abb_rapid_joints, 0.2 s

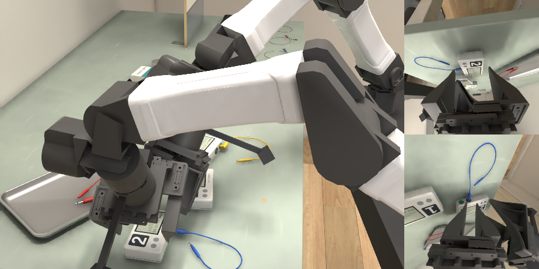R joints 35 43 79 27 83 50, 470 55 56, 35 40 -85, 13 87 47, 20. L joints 14 57 50 70 56 -84, 533 116 51, -9 -56 -82, 99 -17 0, 75. Camera 430 650 542, 2 -86 -51, -100 -3 1
T_ROB_R: MoveAbsJ [35.1,42.9,79.1,26.5,82.7,49.6], vmax, fine, tool0;
T_ROB_R: g_MoveTo 19.7;
T_ROB_L: MoveAbsJ [14.4,57.0,49.9,69.5,55.6,-84.1], vmax, fine, tool0;
T_ROB_L: g_MoveTo 74.7;

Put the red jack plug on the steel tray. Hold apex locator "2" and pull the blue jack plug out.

T_ROB_R: MoveAbsJ [35.0,47.2,75.8,27.6,80.9,49.5], vmax, fine, tool0;
T_ROB_L: MoveAbsJ [14.4,58.3,51.5,67.2,55.6,-84.4], vmax, fine, tool0;
